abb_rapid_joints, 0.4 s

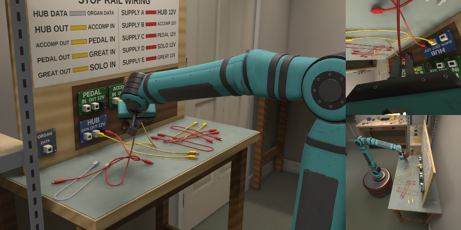R joints 11 -9 113 -47 42 65, 661 -228 999, 50 -59 -63, 76 64 0, 10. Base. Camera -80 788 1374, 49 -83 -27, -86 -51 1
MoveAbsJ [11.1,-8.8,113.1,-46.5,42.1,64.9], vmax, fine, tool0;
g_MoveTo 10.1;
Set_base [0.0,0.0,0.0];

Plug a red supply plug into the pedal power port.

MoveAbsJ [18.2,-7.6,108.9,-16.5,28.8,21.0], vmax, fine, tool0;
g_MoveTo 0.0;
Set_base [0.1,0.0,0.0];
